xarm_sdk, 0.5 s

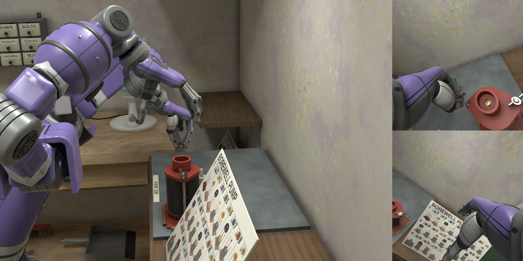R 378 -243 393, 0 0 -100, 100 0 0, 96, tips 15 -12 123, 21 106 124, 4 106 125, -13 107 122. L 421 76 212, 0 1 -100, -90 -43 -1, 6, tips 15 -36 124, 24 -57 125, 7 -57 126, -10 -43 55. Base. Camera 344 -1233 707, 9 94 -33, 99 -10 -3
right.set_servo_cartesian([378.4, -242.9, 393.0, -180.0, 0.0, 89.9])
right.set_gripper_position(850)
right.move_thumb(14.9, -12.0, 123.1)
right.move_index(21.1, 105.6, 124.2)
right.move_middle(3.9, 106.3, 125.3)
right.move_ring(-12.5, 106.7, 121.6)
left.set_servo_cartesian([421.3, 76.1, 212.0, -179.6, 0.2, -64.5])
left.set_gripper_position(57)
left.move_thumb(15.3, -35.7, 124.1)
left.move_index(24.5, -57.4, 125.2)
left.move_middle(7.2, -56.8, 125.8)
left.move_ring(-10.1, -43.0, 55.4)
base.move(0.0, 0.0, 0.0)

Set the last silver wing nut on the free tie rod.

right.set_servo_cartesian([378.6, -243.0, 393.3, -180.0, -0.1, 90.0])
left.set_servo_cartesian([420.3, 72.4, 210.9, -180.3, -0.2, -65.0])
left.set_gripper_position(0)
left.move_thumb(16.3, -56.6, 116.1)
left.move_index(21.8, -47.0, 121.3)
left.move_middle(6.0, -45.7, 119.9)
left.move_ring(-10.1, -43.0, 55.3)
base.move(0.1, 0.1, 0.0)
